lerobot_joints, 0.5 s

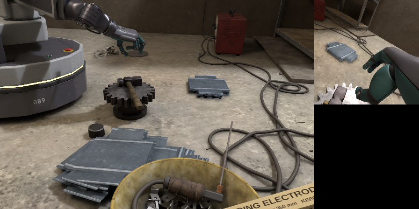R joints 72 81 16 54 -63 -59, 370 -469 288, 35 16 -92, 86 -44 25, 46, tips 15 17 122, 24 78 123, 7 78 123, -9 31 79, -18 32 70. Torso joints 17. Camera -172 -1395 558, 53 73 -43, 81 -58 2
{"j1.pos": 72.2, "j2.pos": 81.2, "j3.pos": 15.6, "j4.pos": 53.7, "j5.pos": -62.9, "j6.pos": -59.4, "grip.pos": 49, "thumb_x.pos": 15.2, "thumb_y.pos": 17.2, "thumb_z.pos": 121.9, "index_x.pos": 23.5, "index_y.pos": 77.5, "index_z.pos": 123.1, "middle_x.pos": 6.7, "middle_y.pos": 78.0, "middle_z.pos": 123.1, "ring_x.pos": -8.7, "ring_y.pos": 31.5, "ring_z.pos": 78.6, "little_x.pos": -17.9, "little_y.pos": 32.2, "little_z.pos": 70.3, "t1.pos": 17.4}

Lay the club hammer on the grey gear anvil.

{"done": true}
